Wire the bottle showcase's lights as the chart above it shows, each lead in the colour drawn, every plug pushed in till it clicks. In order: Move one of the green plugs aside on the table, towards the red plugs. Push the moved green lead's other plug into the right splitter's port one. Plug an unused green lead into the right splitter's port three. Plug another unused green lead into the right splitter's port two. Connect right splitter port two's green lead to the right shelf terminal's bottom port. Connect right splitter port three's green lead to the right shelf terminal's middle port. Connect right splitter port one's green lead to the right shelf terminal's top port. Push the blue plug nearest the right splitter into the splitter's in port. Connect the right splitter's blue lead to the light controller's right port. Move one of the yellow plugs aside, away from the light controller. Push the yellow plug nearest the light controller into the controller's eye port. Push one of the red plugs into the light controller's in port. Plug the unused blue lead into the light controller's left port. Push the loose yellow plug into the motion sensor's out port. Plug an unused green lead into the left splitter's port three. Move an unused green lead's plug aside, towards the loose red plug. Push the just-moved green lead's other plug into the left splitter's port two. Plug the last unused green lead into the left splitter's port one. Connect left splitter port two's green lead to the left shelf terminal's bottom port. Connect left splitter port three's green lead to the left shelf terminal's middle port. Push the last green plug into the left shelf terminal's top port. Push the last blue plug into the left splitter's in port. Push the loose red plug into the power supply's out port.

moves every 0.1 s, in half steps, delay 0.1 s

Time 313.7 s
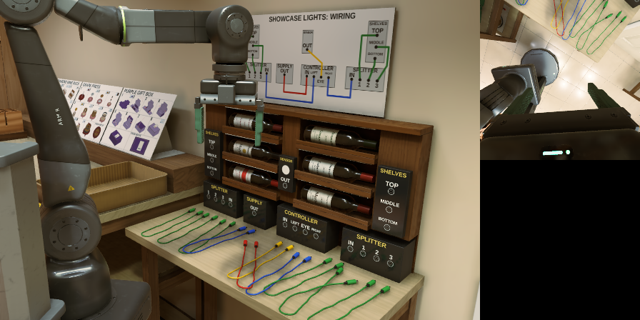C515 R496548466500600500599500487110e406479445

hold
B501500496
B503501487
R498500502 B505501474
B508502461
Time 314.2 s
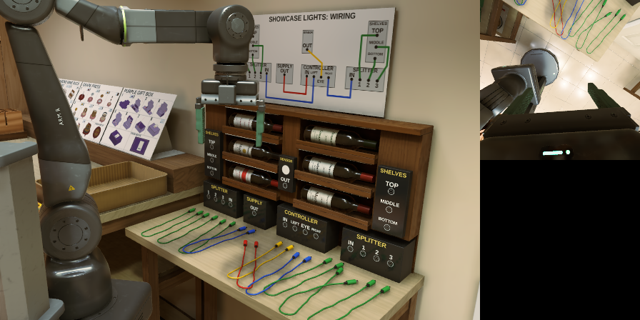C515 R497548465500600500599500484110e407479446

B510502449
B512503439
B514503432
B515503427
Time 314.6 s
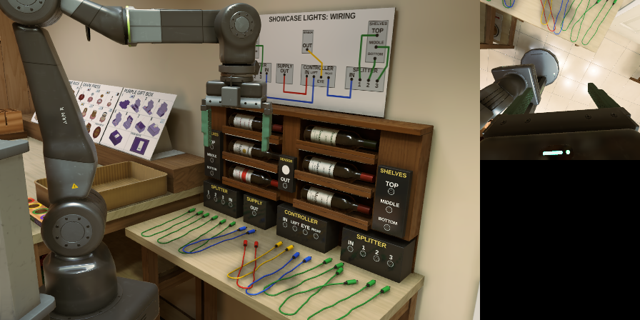C515 R500548456500600500595500468110e408479451

B515503424
B515503424
B515503427
B514503432
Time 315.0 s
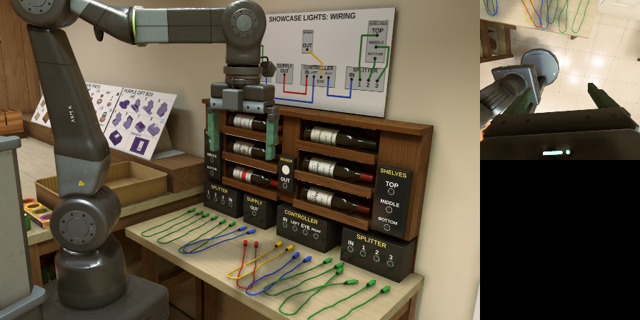C515 R503548442500600500585500448110e412479458

B513502439
B511502448
B508502460
B505502472
